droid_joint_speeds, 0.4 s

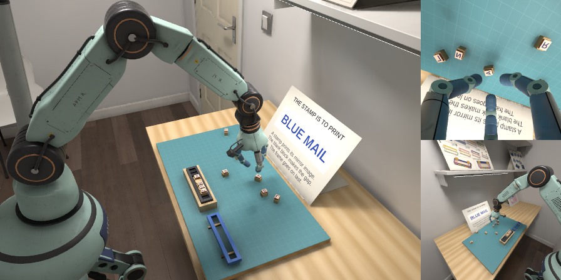R joints 4 31 95 1 36 -87, 549 -37 94, 17 -1 -99, 13 99 1, 32, tips 0 -24 146, 21 12 146, -21 12 146. Torso joints 252. Base. Camera 169 -698 755, 26 76 -60, 94 -35 -3

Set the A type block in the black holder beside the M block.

[-0.02, 0.39, -0.61, -0.03, 0.59, -0.44, 0.77, 0.000, 0.000, 0.000, 0.000, 0.000, 0.000, 0.000, 0.000, 0.000, 0.000, 0.000, 0.000, 0.000]
